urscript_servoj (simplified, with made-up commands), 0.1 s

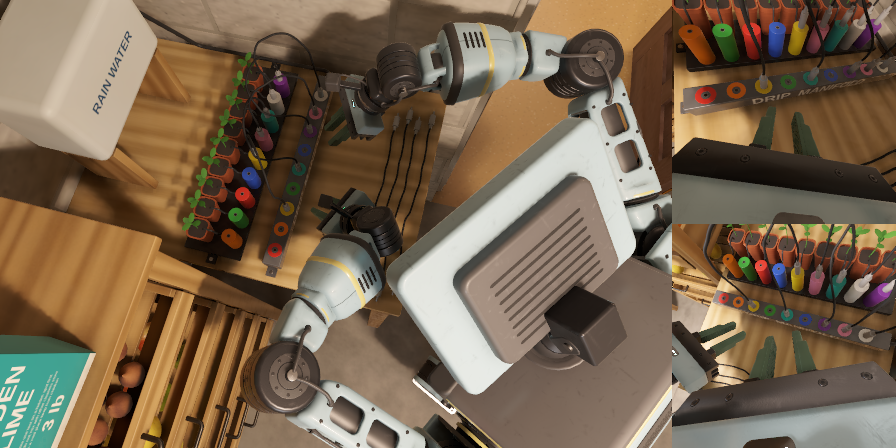R joints 144 30 -104 82 -66 55 -8, 643 -75 183, 33 49 -81, 83 -56 1, 24. L joints 145 15 -114 109 -121 74 106, 580 38 89, 72 5 -69, 6 -100 -1, 24. Torso joints 353. Base. Camera 320 202 1030, 22 -16 -96, -73 -68 -5
right: servoj([2.5105, 0.5234, -1.8113, 1.4371, -1.1550, 0.9572, -0.1320])
right: rq_move(200)
left: servoj([2.5230, 0.2620, -1.9923, 1.9028, -2.1163, 1.2894, 1.8456])
left: rq_move(200)
set_torso([0.353])
set_base([0.000, 0.000, 0.0000])

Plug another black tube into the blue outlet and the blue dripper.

right: servoj([2.5282, 0.5124, -1.7879, 1.3706, -1.0592, 1.2626, -0.3890])
left: servoj([2.5202, 0.3131, -1.9091, 1.8790, -1.8332, 1.1857, 1.5004])
set_base([0.000, 0.000, -0.0001])
